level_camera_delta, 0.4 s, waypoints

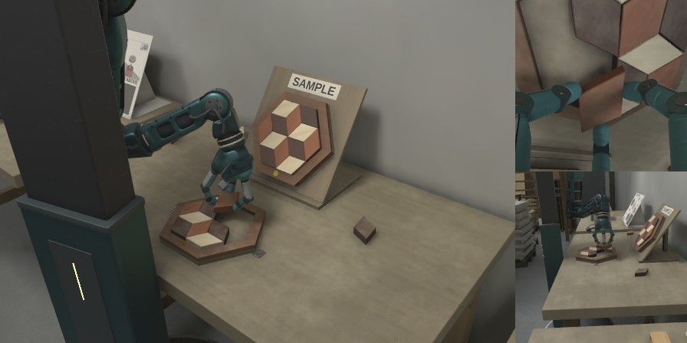R -99 676 1016, -20 97 17, -72 -26 64, 48, tips 0 -32 152, 28 16 152, -28 16 152. Base. Camera 747, -2 51 86, 100 4 0

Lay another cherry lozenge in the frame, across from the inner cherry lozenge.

R502515499500500500485t500509497i492493497m508492497 B500500500
